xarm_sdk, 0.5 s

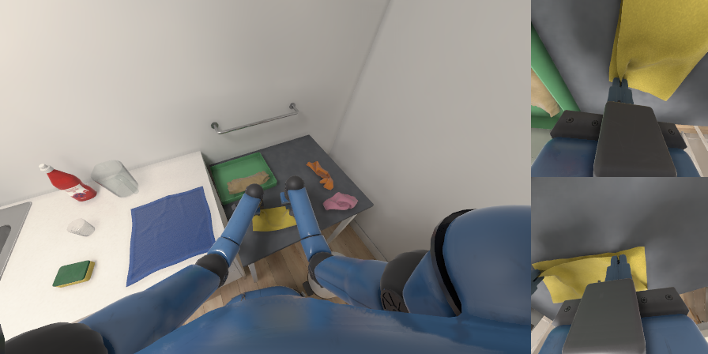R 524 -207 817, 10 0 -99, -3 -100 0, 3. L 524 -23 802, 10 7 -99, -99 3 -10, 2. Base. Head -10 52. Camera 104 -13 1635, 60 -11 -79, -17 -98 0
right.set_servo_cartesian([523.7, -207.1, 816.6, 179.9, -5.8, -1.6])
right.set_gripper_position(25)
left.set_servo_cartesian([524.5, -23.0, 801.9, -174.1, 4.1, -91.1])
left.set_gripper_position(17)
base.move(0.0, 0.0, 0.0)
head.move(-10.1, 52.1)

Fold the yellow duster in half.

right.set_servo_cartesian([523.8, -207.5, 816.7, 179.9, -5.8, -1.5])
right.set_gripper_position(386)
left.set_servo_cartesian([524.7, -23.1, 802.5, -174.1, 4.1, -91.1])
left.set_gripper_position(31)
base.move(-0.2, -0.1, 0.0)
